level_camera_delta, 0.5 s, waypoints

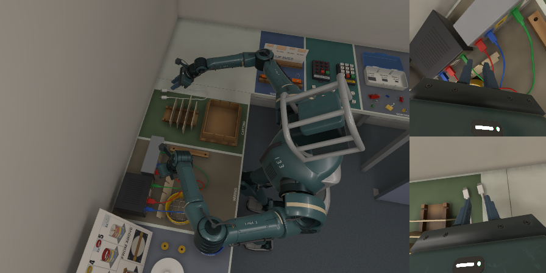R -118 1152 978, -67 74 3, 4 0 100, 31. L -124 1111 453, -37 93 9, 84 29 47, 24. Base. Camera 1221, 3 87 50, 100 -4 0

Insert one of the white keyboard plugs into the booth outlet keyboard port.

R500500500 L491515431512561475500 B500500500
